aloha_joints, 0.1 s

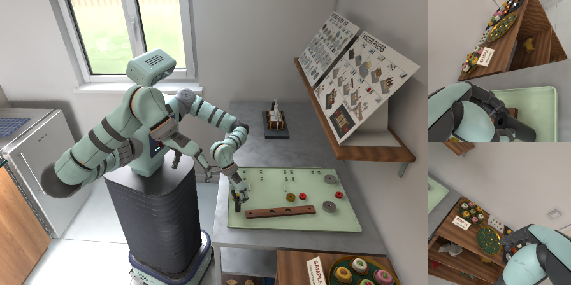R joints 113 92 -58 100 137 -118 77, 456 -328 436, 0 0 -100, 100 0 0, 81, tips 13 -10 103, 18 89 104, 3 90 105. L joints 71 24 -59 106 70 -109 100, 474 -53 76, 0 0 -100, -95 33 0, 16, tips 13 -26 104, 20 -55 105, 5 -55 105. Torso joints 233. Base. Camera 749 -751 874, -39 73 -57, 90 44 -4
[1.240, 0.412, -1.025, 1.849, 1.220, -1.910, 1.747, 0.20, 0.013, -0.026, 0.104, 0.020, -0.055, 0.105, 0.005, -0.055, 0.105, 1.976, 1.604, -1.016, 1.747, 2.383, -2.053, 1.339, 1.00, 0.013, -0.010, 0.103, 0.018, 0.089, 0.104, 0.003, 0.090, 0.105, 0.233, 0.000, 0.000, 0.000]

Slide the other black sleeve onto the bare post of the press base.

[1.259, 0.465, -0.988, 1.903, 1.295, -1.949, 1.755, 0.02, 0.014, -0.039, 0.100, 0.019, -0.047, 0.102, 0.005, -0.048, 0.102, 1.977, 1.603, -1.017, 1.748, 2.383, -2.054, 1.341, 1.00, 0.013, -0.010, 0.103, 0.018, 0.089, 0.104, 0.003, 0.090, 0.105, 0.233, 0.000, 0.000, 0.000]
